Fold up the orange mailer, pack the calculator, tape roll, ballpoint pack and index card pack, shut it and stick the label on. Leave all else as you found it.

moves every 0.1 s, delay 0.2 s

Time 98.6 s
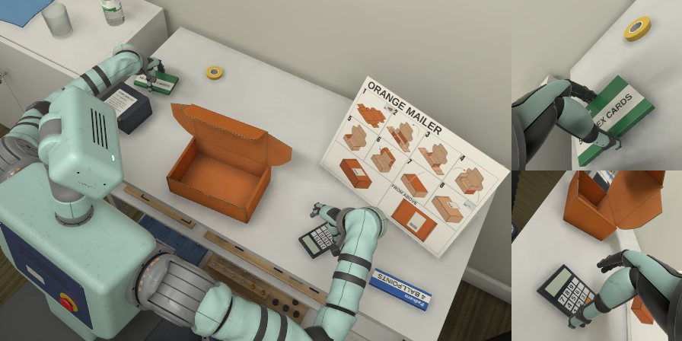C556 R546794401499600501447498585081t513490603i517589604m503589605e531765317 L419804543500600502465501406071t513501605i517417606m503417606e357765469

L481453463498504501500
L478462453496506501500
L481472445494509502500
L486479441492511504500
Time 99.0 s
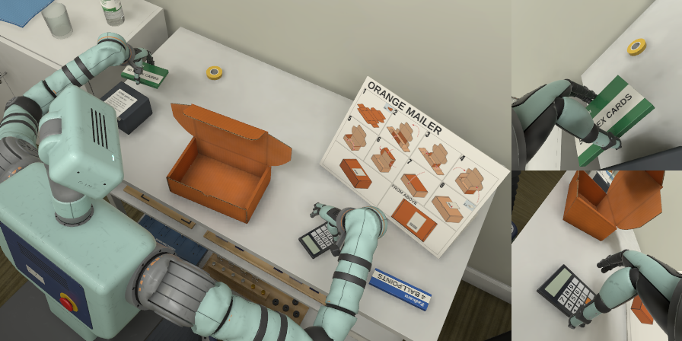C556 R546794401499600501447498585081t513490603i517589604m503589605e531764317 L413787531500600500461500408071t513501605i517417606m503417606e347760468

L492484438490512505500
L499487437488513505500
L507490437488514505500
L516493437489513504500
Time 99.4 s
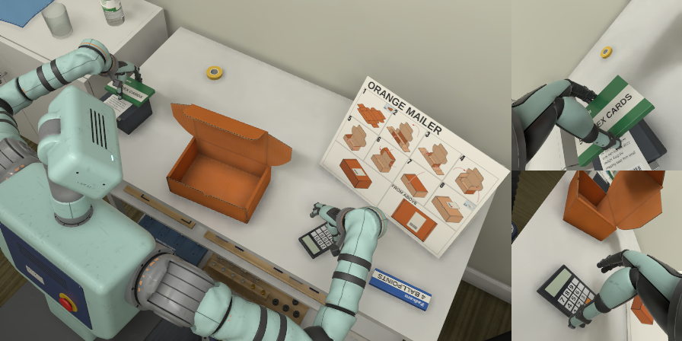C556 R546794401499600501447498585081t513490603i517589604m503589605e531765317 L408779505493599490447488416071t513501605i517417606m503417606e332753465

L524496440490511503500
L532497443492509502500e532500518
L539498447e544506520
L545499451500500499500e555506520
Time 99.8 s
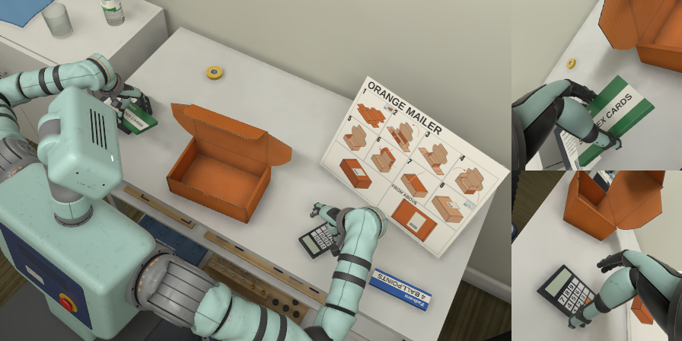C556 R546794401499600501447498585081t513490603i517589604m503589605e531765318 L418777475484596478433473431071t513501605i517417606m503417606e337746470

L549500456504495497500e564505517
L552501460508491495500e571504512
Re499504503 L555503464511489493500e578500506
L557504468512487493500e581497498
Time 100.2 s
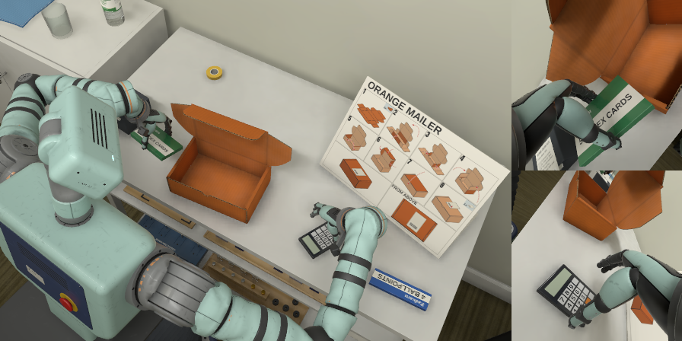C556 R546794401499600501447499585081t513490603i517589604m503589605e531764318 L437778458487597481436477427071t513501605i517417606m503417606e356748476

L558507473511488493500
L557510477510490494500
L547520482506493496500
L534528489503497497500
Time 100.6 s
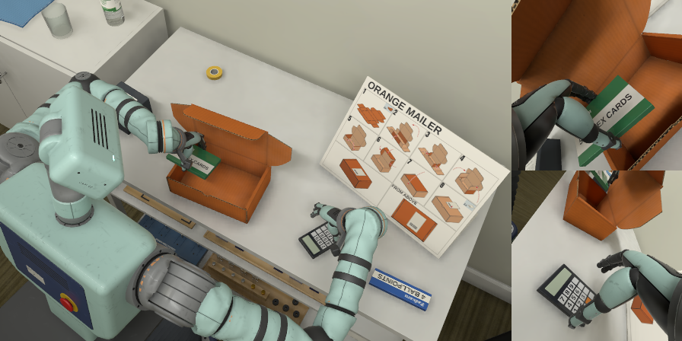C556 R546794401499600501447498585081t513490603i517589604m503589605e530765318 L466782445498600499451498413071t513501605i517417606m503417606e398745473

L517535495501499498500e507535482
L503539498500499498500e495533487
L498536500
L498529500
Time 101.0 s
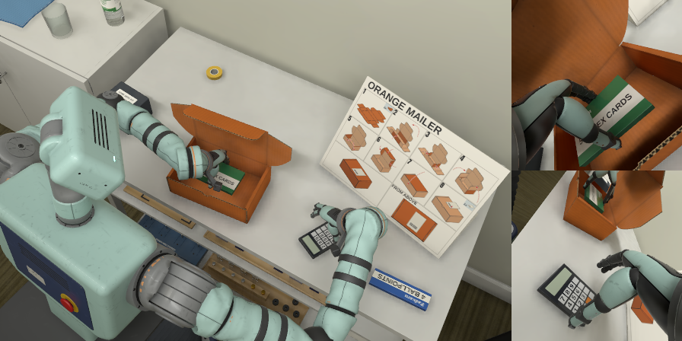C556 R546794401499600501447498585081t513490603i517589604m503589605e530765318 L475797442500600502454502411071t513501605i517417606m503417606e405757466

L499521499
L499513499t500489501i500508501m500504500
L498506500t500496500i500503500m500501500
Lt500501500i500499500m500499500
